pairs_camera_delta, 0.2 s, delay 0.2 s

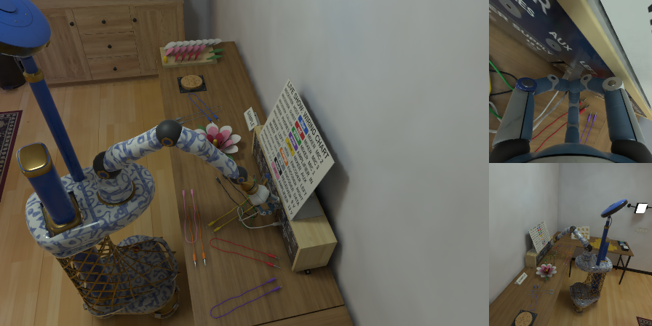R 122 196 1595, 58 59 57, 33 47 -82, 1, tips 0 -9 133, 6 2 130, -3 9 134. Base. Camera 1430, 5 -67 -74

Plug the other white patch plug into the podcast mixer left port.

position x=-14 y=-2 z=-8 grip=+86 thumb thumb_x=+0 thumb_y=-38 thumb_z=+12 index index_x=+47 index_y=+29 index_z=+16 middle middle_x=-39 middle_y=+16 middle_z=+12
